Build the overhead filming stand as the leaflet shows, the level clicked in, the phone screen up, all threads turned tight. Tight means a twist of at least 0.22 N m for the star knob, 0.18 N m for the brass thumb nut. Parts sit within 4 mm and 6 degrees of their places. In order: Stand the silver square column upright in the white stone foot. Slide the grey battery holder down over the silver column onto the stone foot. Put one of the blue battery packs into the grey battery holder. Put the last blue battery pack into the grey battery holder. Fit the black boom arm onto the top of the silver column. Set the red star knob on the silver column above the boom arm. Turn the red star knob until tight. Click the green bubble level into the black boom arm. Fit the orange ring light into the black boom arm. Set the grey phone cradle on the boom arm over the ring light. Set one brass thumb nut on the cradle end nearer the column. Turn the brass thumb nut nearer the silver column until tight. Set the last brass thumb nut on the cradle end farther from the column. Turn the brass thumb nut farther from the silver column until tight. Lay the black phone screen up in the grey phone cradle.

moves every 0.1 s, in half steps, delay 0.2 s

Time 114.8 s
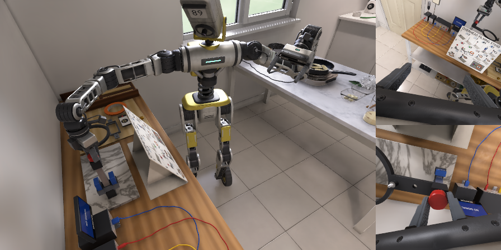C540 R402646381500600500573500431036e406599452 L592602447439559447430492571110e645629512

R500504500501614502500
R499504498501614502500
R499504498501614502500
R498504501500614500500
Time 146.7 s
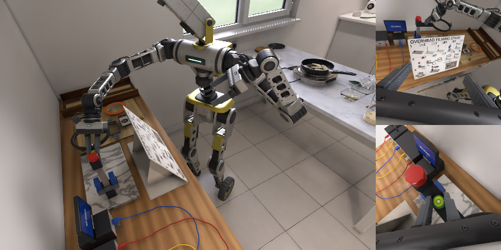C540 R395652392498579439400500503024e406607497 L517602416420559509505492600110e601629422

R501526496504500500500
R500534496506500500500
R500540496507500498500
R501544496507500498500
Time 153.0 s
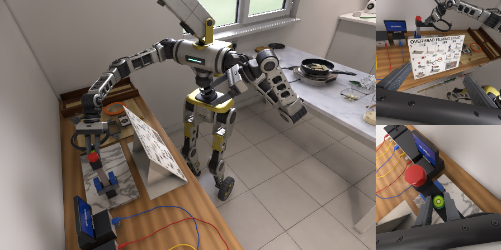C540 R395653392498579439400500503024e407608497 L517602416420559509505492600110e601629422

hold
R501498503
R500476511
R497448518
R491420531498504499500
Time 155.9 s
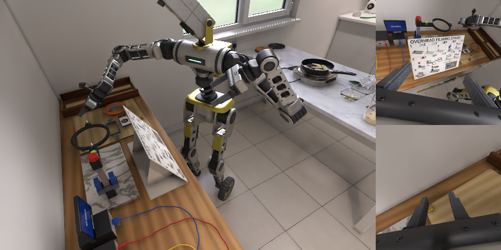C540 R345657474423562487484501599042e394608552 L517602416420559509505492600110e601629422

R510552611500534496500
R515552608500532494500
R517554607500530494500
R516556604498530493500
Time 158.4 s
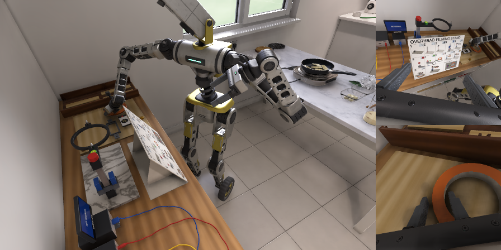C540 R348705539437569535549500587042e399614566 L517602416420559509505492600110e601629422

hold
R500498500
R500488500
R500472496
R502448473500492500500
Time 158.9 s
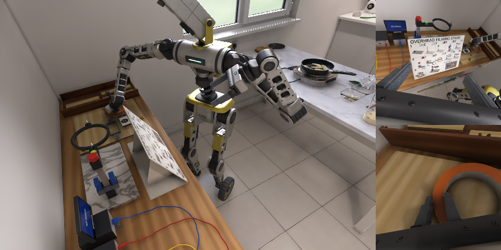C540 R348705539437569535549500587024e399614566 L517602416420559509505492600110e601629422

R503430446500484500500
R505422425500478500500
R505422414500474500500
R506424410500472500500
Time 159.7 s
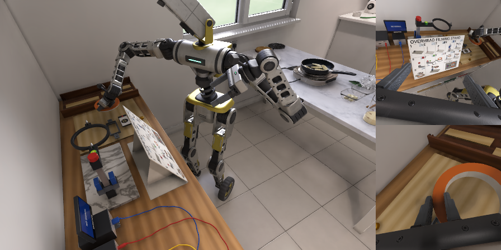C540 R349679515431570518525500597024e399608568 L517602416420559509505492600110e601629422

R520428407500466500500
R525428407500464500500
R530432411500462500500
R534436415500460500500
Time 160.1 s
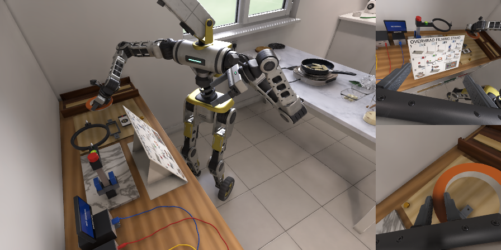C540 R352663494428570501501500600024e397606563 L517602416420559509505492600110e601629422

R537438420500460500500
R540444423500460500500
R540450428500460500500
R541456432499460502500
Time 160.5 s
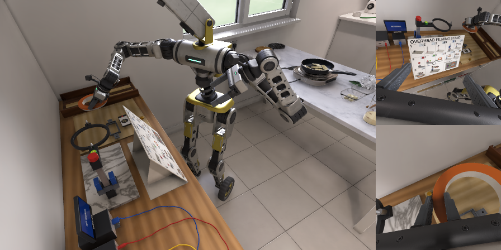C540 R358651478430570483476500597024e395604559 L517602416420559509505492600110e601629422

R539460436500462500500e494486481
R540468438500462500500e496488483
R540474440500460500500e496492481
R539482442500460500500e496494481
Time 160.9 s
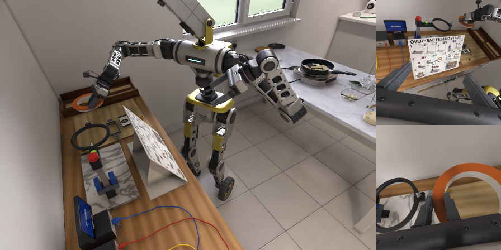C540 R368640461440570461446500584024e394602554 L517602416420559509505492600110e601629422

R538486444500460500500
R539492448500462500500
R538494450500462500500
R539500453500460500500
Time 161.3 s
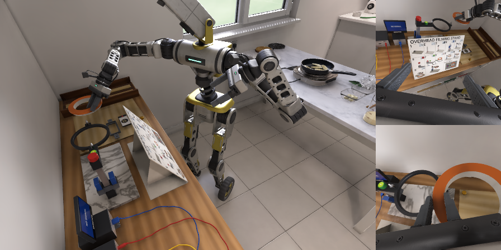C540 R376636449454570445424500565024e394601550 L517602416420559509505492600110e601629422

R539502455500460500500
R538504457499460502500
R538506457499462502500
R538508457500462500500
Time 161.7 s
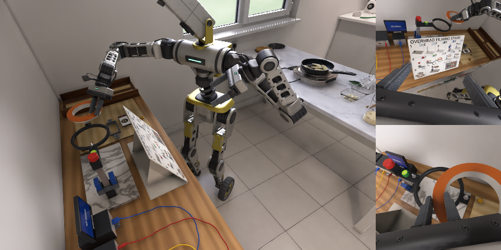C540 R384635439469570436410500543024e393601546 L517602416420559509505492600110e601629422

R536510460500464500500
R527510469500470500500e500502478
R519510479500480500500e500500483
R510506491499490502500e500502494
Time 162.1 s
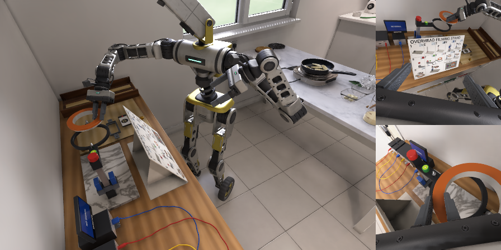C540 R392637429491570429401500513024e393603540 L517602416420559509505492600110e601629422

R503502497
hold
hold
R500506494497500501500
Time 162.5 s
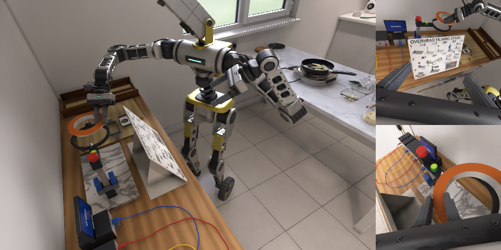C540 R395639426497570428400500503024e393603538 L517602416420559509505492600110e601629422

R501514487
R500524483497502503500
R500528483495502502500
R500530489
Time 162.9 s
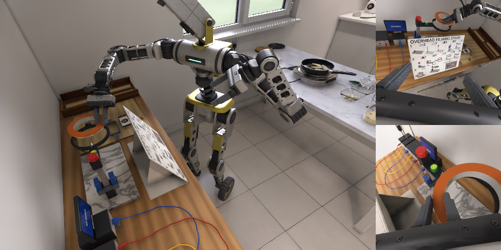C540 R395641424497569427400499503024e393604537 L517602416420559509505492600110e601629422

R499530497499500502500
R500528500
R500524500
R500520500
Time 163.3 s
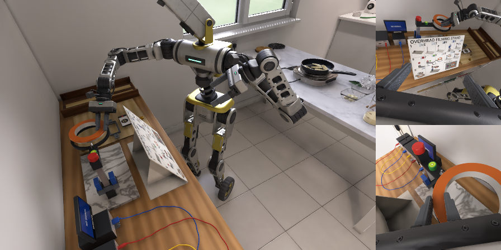C540 R395647422496567426400498504024e393606535 L517602416420559509505492600110e601629422

R500518500
R500518500
R500516500
R500510500
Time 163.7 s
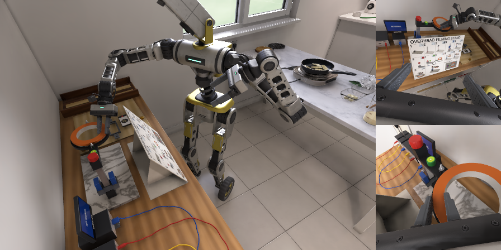C540 R395652422496567426400498504024e393608535 L517602416420559509505492600110e601629422

hold
hold
R500504500500500500510
R500498500e499490497
R500476500
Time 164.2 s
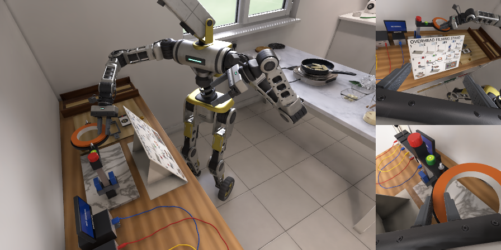C540 R395653422496567426400498504024e394609535 L517602416420559509505492600110e601629422

R495452502
R475436516500496500500
R449436532503492499500
R427456547503488499500
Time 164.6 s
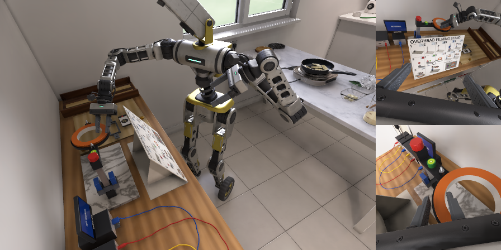C540 R395648422496567426400498504034e393606535 L517602416420559509505492600110e601629422

R416486558500484500540
R419516568500482500540
R427532575500480500532
R442548581500478500500
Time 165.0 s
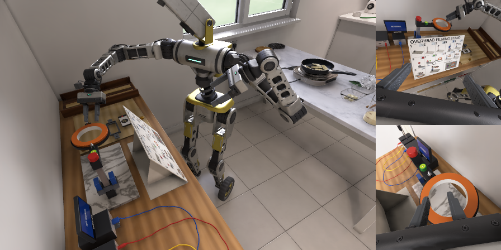C540 R381639432502568427400499496052e393604543 L517602416420559509505492600110e601629422

R456560582498478499500
R469568582498478499500
R477570583498478499500
R485572586498478499500
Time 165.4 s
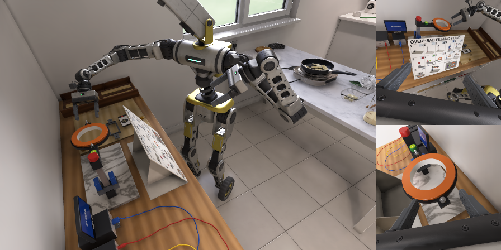C540 R368648449514568428402499481084e394608552 L517602416420559509505492600110e601629422

R493574587498480499500
R502574586500482500500
R510576587502484501500
R517576585502484501500
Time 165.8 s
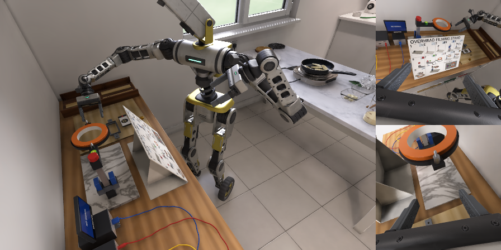C540 R365664467525566429406500466084e396612559 L517602416420559509505492600110e601629422

R520578582502486501500
R520582576504486501500
R518582565504488501500
R514570542502492501500
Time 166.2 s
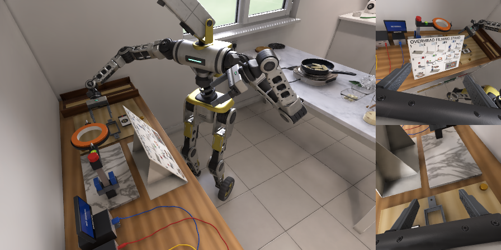C540 R368680485533567433410500456084e399614565 L517602416420559509505492600110e601629422

R507552522
R503528508
hold
R500500500
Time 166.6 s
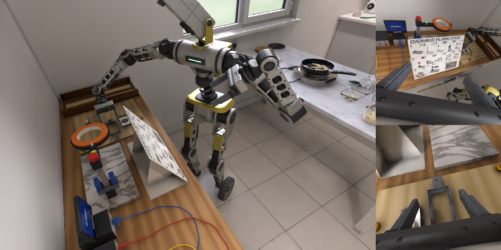C540 R370695495536568436413500451084e400619565 L517602416420559509505492600110e601629422

hold
R500502500
R503510493e497500490
R507520488
R512532481
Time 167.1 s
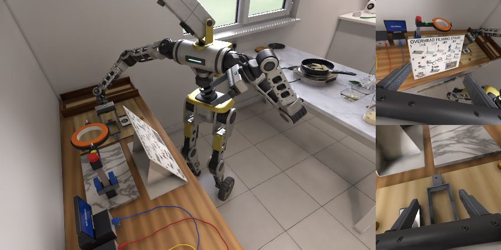C540 R371696495536568436413500451084e400619565 L517602416420559509505492600110e601629422

R513542482
R509536486
R502526494
hold
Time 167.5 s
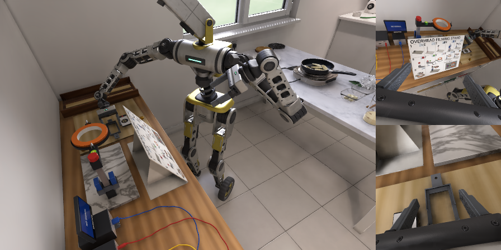C540 R373702492536568436413500451084e400623561 L517602416420559509505492600110e601629422

R500504500
hold
R500500500500498500492
hold
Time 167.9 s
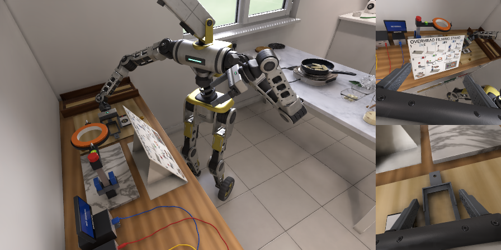C540 R373706491536568436413500451084e400625560 L517602416420559509505492600110e601629422

R500500500500500500492
hold
R500500500500500500492
hold
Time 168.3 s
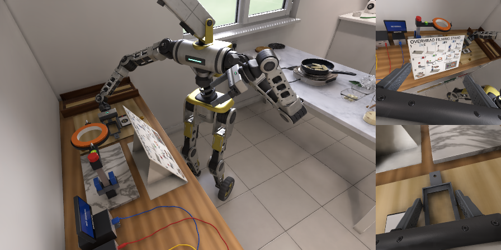C540 R373706491536568437413500450070e400625559 L517602416420559509505492600110e601629422

R500500500500500500492
hold
R500496500
R500486500
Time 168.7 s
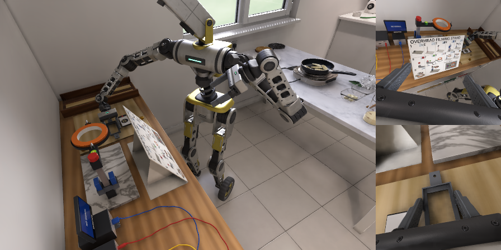C540 R373706491536568437413500450065e400625559 L517602416420559509505492600110e601629422

R500462496
R499430485500496500500
R499406474500494500500
R500398466500492500500
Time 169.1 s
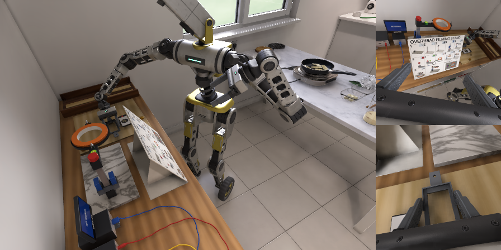C540 R373700490536568437413500450065e400623561 L517602416420559509505492600110e601629422

R500396460500490500500
R500396455500490500500
R502398454500490500500
R504400450498490499500
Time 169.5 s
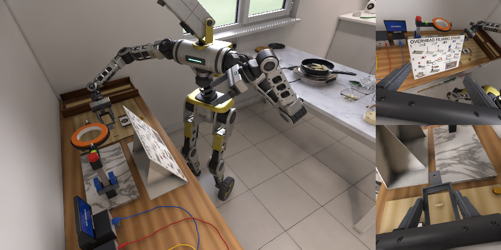C540 R373678483540569439417500445065e398614564 L517602416420559509505492600110e601629422

R506404445498492499500
R507406441
R511410436500498500500e486480458
R516416429
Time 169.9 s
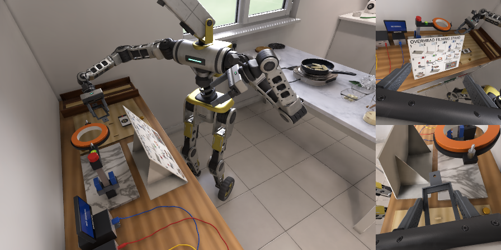C540 R374657472544568442420500440065e396611559 L517602416420559509505492600110e601629422

R523424421500504500500
R527434416500508500500
R534448410500510500500
R541466404500512500500
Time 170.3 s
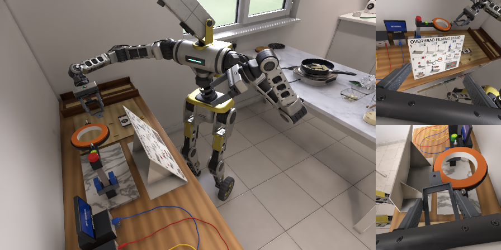C540 R378640456543568441419500441065e394607550 L517602416420559509505492600110e601629422

R546490402498514499500
R548518407498514499500
R543534426500512500500
R531534452500508500500
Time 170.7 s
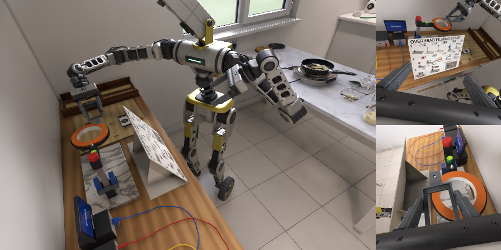C540 R387635436538568437414500448065e393606538 L517602416420559509505492600110e601629422

R516524476498506499500
R505512491
hold
hold
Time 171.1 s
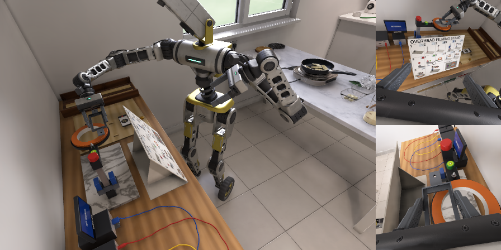C540 R392641427535568435412500453065e394608531 L517602416420559509505492600110e601629422

R490500492
R477504481
R467506468
R461510462
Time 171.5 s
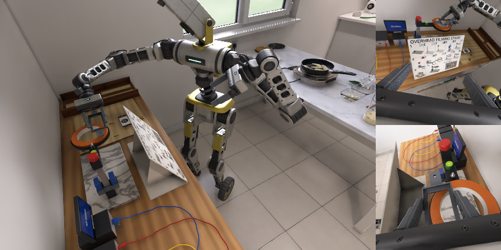C540 R391641425534568435412500453065e394609530 L517602416420559509505492600110e601629422

R464512465497500501500
R475516476
R487516489
R495516496
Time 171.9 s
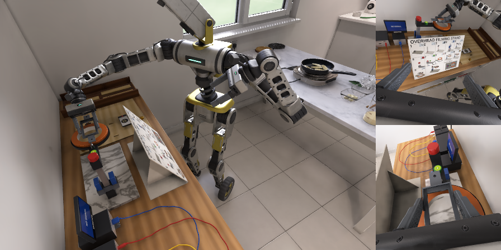C540 R384643419535567435412500453065e396609520 L517602416420559509505492600110e601629422

R498518499
R500518500
R500516500
R500514500
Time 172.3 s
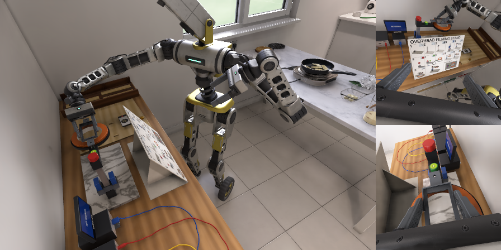C540 R382647417534567434412499453065e397611517 L517602416420559509505492600110e601629422

R500508500
hold
hold
R500502500500500500510
R500496500
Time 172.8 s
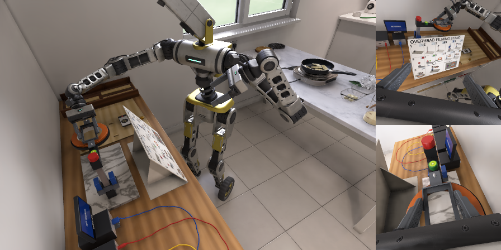C540 R382649417534567434412499453065e397612517 L517602416420559509505492600110e601629422

R500476500
R498454506502500501500
R481444533511504504500e488454521
R461448564520508510500e483446539
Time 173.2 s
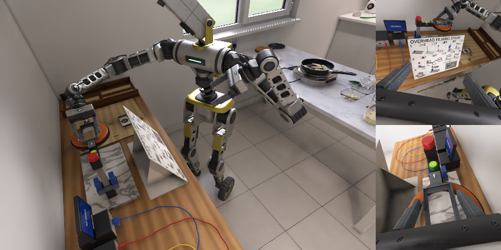C540 R382648417535567434412499453075e397611517 L517602416420559509505492600110e601629422

R445466588525510512500e485456550
R441488600529512513492e489470551
R438504603529514513500
R436514602528518511492
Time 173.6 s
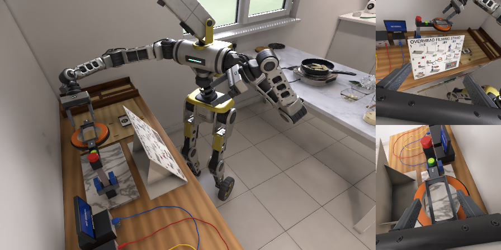C540 R375638429527577442410500457075e394602524 L517602416420559509505492600110e601629422

R436526600527522508500
R437532598525524507492
R438538596523526507500
R440544595524526505493
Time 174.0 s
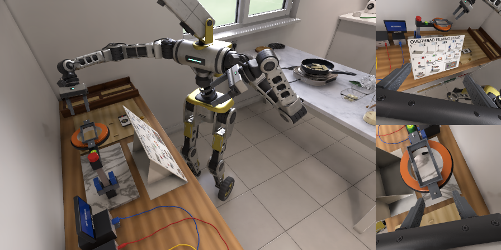C540 R362640451514589456405500470059e393599535 L517602416420559509505492600110e601629422

R443548594522526504500
R446548593520528503500
R449548596519528501500
R454550598517526500500
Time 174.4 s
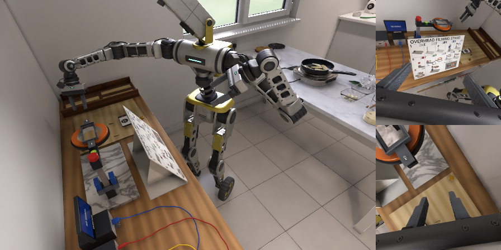C540 R349649471504595470401500488044e393600544 L517602416420559509505492600110e601629422

R459552598515524499500
R461552597515524499500
R462552599515524499500
R467552599513522499500
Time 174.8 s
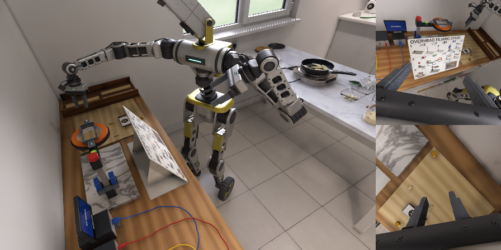C540 R339660492499598482400500508044e394602550 L517602416420559509505492600110e601629422

R469552599512522496500
R472552596511522498500
R476544581510518497500
R482534564507514498500
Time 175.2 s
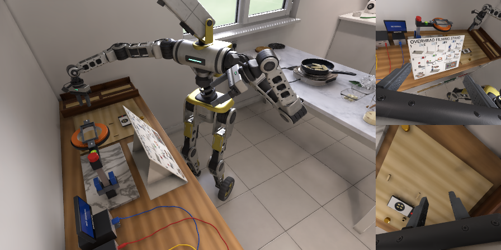C540 R332671513498600492403500525044e394605554 L517602416420559509505492600110e601629422

R487528551507510498500
R489524547507508498500
R494514528504506500500
R498506510
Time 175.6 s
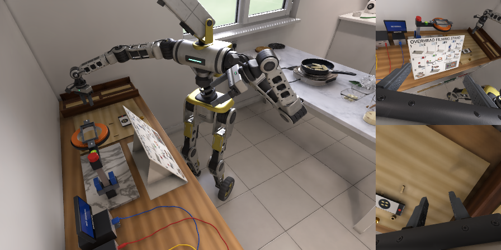C540 R328679528500600499407500536044e395608553 L517602416420559509505492600110e601629422

hold
hold
hold
hold
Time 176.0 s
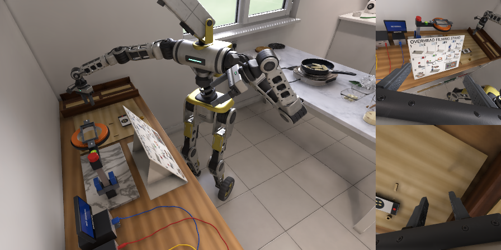C540 R327681532500600500408500538044e395609552 L517602416420559509505492600110e601629422

B500500504
B500500515
B500500532
R500498496 L503500499 B500500547
B500500559
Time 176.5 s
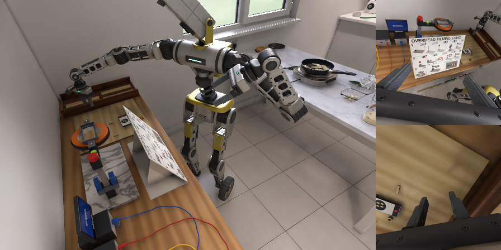C540 R327681527500600500407500536044e394609550 L520602416420559506502492600110e603629423

R500500496 B500500567
B500500570
L502500501 B500500568
B500500562
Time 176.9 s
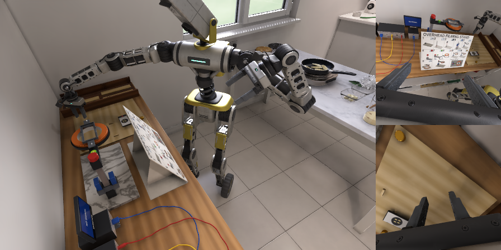C540 R328681491500600500402500518044e390609528 L538602418420559492484492598110e617629438

B500500552
R499500502 B500500538
L497500500 B500500521
R499500504
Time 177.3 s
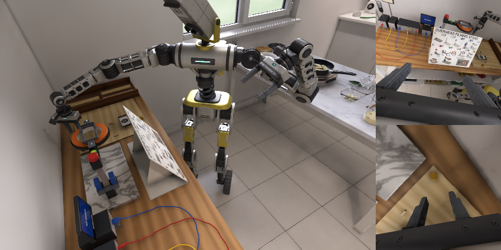C540 R336681458500600501400500501044e390609504 L556602423422559478468492594110e630629457

R497500506 L496500499
L499500499
hold
hold
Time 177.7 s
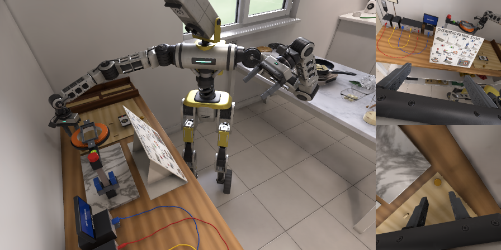C540 R337681455500600500400500499044e391609500 L557602424423559477466492594110e632629461

hold
hold
R500508500e500508500 L500508500e500508500
R500524500e500524500 L500524500e500524500
R500540500e501540499 L500540500e499540501
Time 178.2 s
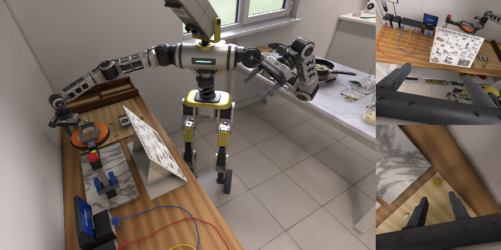C540 R337681455500600500400500499044e391609500 L557602423423559477466492594110e632629461

R500550500e501546496 L500550500e497552503
R500550500e501544496 L500550500e497550503
R500544500e501542499 L500544500e500544500
R500538500e499540501 L500538500e501538499
